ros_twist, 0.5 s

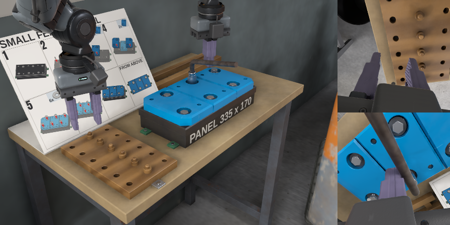R 166 -74 145, 0 0 -100, 45 89 0, 0. L 205 315 112, 0 0 -100, -34 -94 0, 40. Base. Camera -400 700 511, 60 -64 -48, -74 -68 -1

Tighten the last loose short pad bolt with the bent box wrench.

right_twist: {linear: {x: 0.048, y: 0.007, z: 0.058}, angular: {x: -0.08, y: -0.17, z: 0.15}}
right_gripper: {position: 0.040}
left_twist: {linear: {x: 0.000, y: 0.000, z: 0.000}, angular: {x: 0.00, y: 0.00, z: 0.00}}
left_gripper: {position: 0.040}
cmd_vel: {linear: {x: 0.000, y: 0.000}, angular: {z: 0.000}}
